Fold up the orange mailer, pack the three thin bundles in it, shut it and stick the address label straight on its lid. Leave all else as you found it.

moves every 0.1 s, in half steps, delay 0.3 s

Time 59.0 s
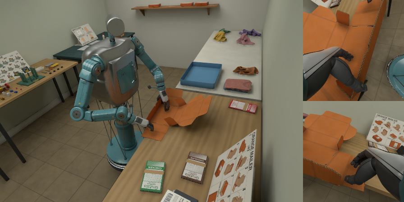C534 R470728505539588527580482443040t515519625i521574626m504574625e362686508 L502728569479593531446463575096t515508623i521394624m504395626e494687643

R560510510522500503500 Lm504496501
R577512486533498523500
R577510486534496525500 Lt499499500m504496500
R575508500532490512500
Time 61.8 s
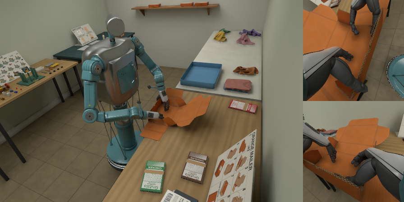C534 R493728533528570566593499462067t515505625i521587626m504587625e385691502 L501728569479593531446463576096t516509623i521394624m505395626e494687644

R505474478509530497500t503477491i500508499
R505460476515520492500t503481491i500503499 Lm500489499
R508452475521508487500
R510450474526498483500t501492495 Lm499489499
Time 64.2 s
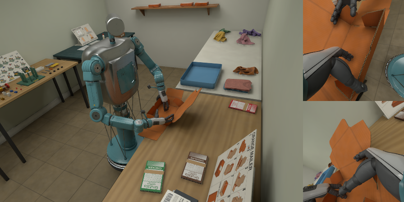C534 R504714525541504591590515459096t515488623i521606624m507607625e395694506 L501728569479593531447462576096t516508623i521394624m504395625e494687644

R473520513499498491500m495499501e478508523
R481530507492498477500e503516545 Lm499482497
R491534503490498470500m494499500e518518551
R495534503493500475500e524512539
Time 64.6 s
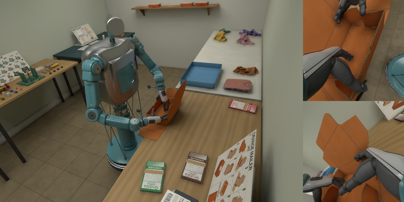C534 R499714527541505591591509459096t515488623i521606624m507606626e389695508 L501728569479593531447462576096t516508623i521394624m504395625e494687644

R498528501496500486500m493499500e518506522
hold
Rm493499500 Lt500502501
Rt495499499 Lt500504500m499482496
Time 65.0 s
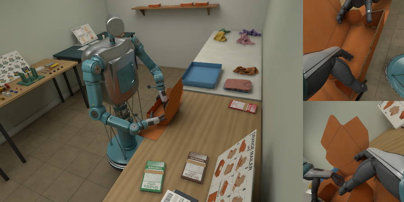C534 R497718528541505591590486460096t519489624i521606624m506606626e393697516 L501728569479593531447462576096t516508623i521394624m504394626e494687644

Rt494498499 Lt500504500
R498518499507500504500
Rt493496498m493498499 Lm499482496
hold
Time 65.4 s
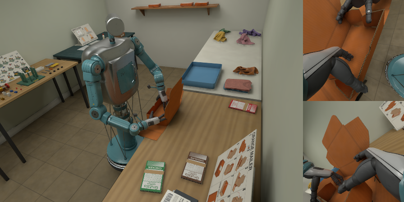C534 R497718528541505591590486460096t519490624i521606624m505606625e393697516 L501728569479593531447462576096t516512623i521394624m504394625e494687644

R500520500t493497498 Lt499499500m499481496
Rt493498499m494499500
Rt494499499
Rm494499501 Lt500498501i500501500m499485498
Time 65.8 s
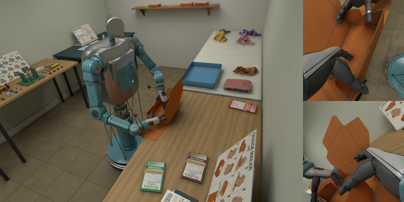C534 R497718528541505591590486460096t515488623i521606624m504606625e393697516 L500728569479593531447462576096t516513623i521394624m504394625e494687644

Rm494499501 L495510511510502509500t500488502i500506501m500502500
R498520499 L487484517510506509500t500483502i500511501m500511501
L485448516510506507500i500509500
L489408509505504504500t500490500i500506499m500512501
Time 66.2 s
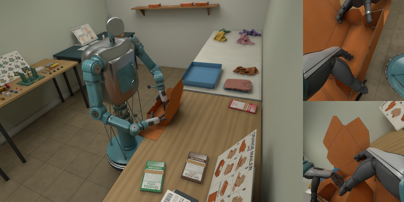C534 R497718528541505591590486460096t515487623i521606624m504607625e393697516 L500727570478592533448461576095t515506624i521401626m504391625e494687644

L497396516499498504500t500491500i500507499m500511500e537474495
Rt494500499 L508400536492492506500t500489499i500510499m500511499
L525430568481484509500t500489500i500511500m500511500
L539472598469476512500t500491500i500512500m500512500
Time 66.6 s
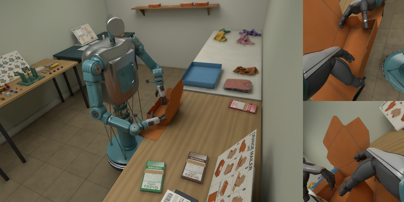C534 R497718528541505591590486460096t514487623i521606624m504607625e393697516 L498712573477591534450459576070t515493625i521409626m504407626e498684643

Rt495500499 L545500612465472512500t500498500i500505500m500511500
Rt495500499 L545508614463470512500t500498500i500505500m500506500
L541510605464472510500t500500499i500502500m500501500e410440663
Rt498499499 L538512593465478506500t501492498i500507499m500502499e403442625
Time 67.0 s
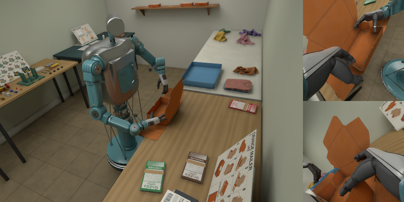C534 R497718528541505591590485460096t512488622i521606624m504606625e393697516 L504703590467594511441470575045t515482625i521422625m504422626e494680669

Rt500499499 L537516584465480506500t500501500i500501500m500501500e390470579
Rt501498499 L537524578458484502500t500494499i500505499m500504499e378498544
Rt499498499 L537536576446488498500t500503501i500499500m500501500e378518515
Rt501498500 L539548572440492492500e400534484
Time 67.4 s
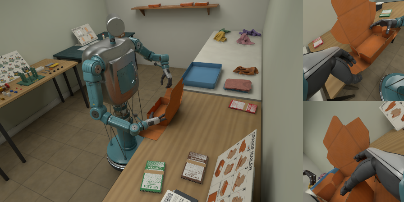C534 R497718528541505591590485460096t512489622i521606624m504606625e393697516 L512705609462590480430486570037t516478623i521427625m504425625e474670696

Rt498499500 L537556564438494490500t500503501i500498501e430554456
Rt500499500 L523566534450494491500e462560440
Rt497500499m494498500 L504576499468496494500
L490576472484500497500
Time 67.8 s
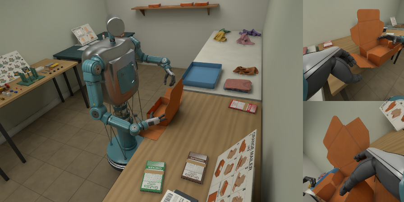C534 R497718528541505591590485460096t515488622i521606624m504606625e393697516 L520714623468575442425518564039t515480624i521426625m504426625e453676694

Rt496500499 L483568459
Rt500499500 L484526455502508494500
Rt498499500 L486476456502516486500
Rt500499500 L498452460501528475500
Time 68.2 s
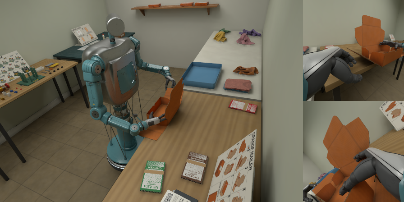C534 R497718528541505591590485460096t514488622i521606624m504606625e393697516 L519728620471565430425530559040t515481625i521426626m504426625e450686682

L507456464500542466500
Rt496500500m495498501 L513462464499550462500
Rt498500500 L512466460499552462500
Rt496500500 L510470455500550460500
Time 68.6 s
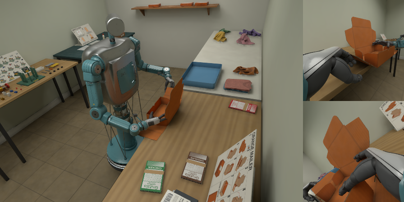C534 R497718528541505591590485460096t516487622i521606624m504606625e393697516 L518721611468572438449543575040t515481625i521426626m504426625e456686682

L509474450500550460500
L509476442500550460500
L509478438500552460500
Rt495499499m494499500 L505482430498550458500
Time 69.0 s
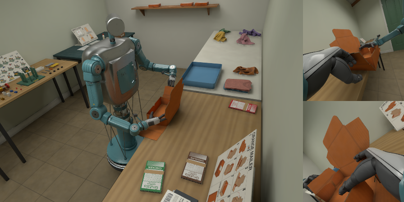C534 R497718528541505591590485460096t516488623i521606624m504606626e393697516 L520715601470581449494551586040t515481625i521426626m504426625e471686678

Rt494499499 L500486425496544457500
L491494426493530460500
Rt494497498 L486506431488514463500
Rt495496498 L489522440494500465500
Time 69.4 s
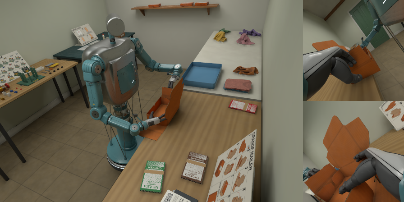C534 R498718528541505591590486460096t516490623i521606624m504606626e393697516 L520712587480588457538548579039t515481625i521426626m504427625e485686668

L496540444507494462500m500498501
R496518501508500509500t496495498m494498500 L504556453521490458500i500495501m500499501
R498516501509500511500t498496498 L509564465530486457500i500495501
R498512499513500519500t499498499 L509570478534484462500i500498500m500501500
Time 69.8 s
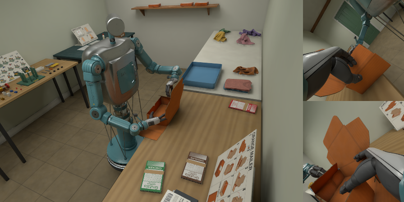C534 R498718528541505591590486460096t514488623i521606624m504606626e393697516 L519717575504590457551535579039t515481625i521428625m504425625e484689662

R500506500517500526500 L509570484534482471500
R500506500516500524500t501502502m493499500 L509550490523488480500i500502499
Li500503500
R498516501510500509500t501502501m492500499 L504506501503498497500i500503500
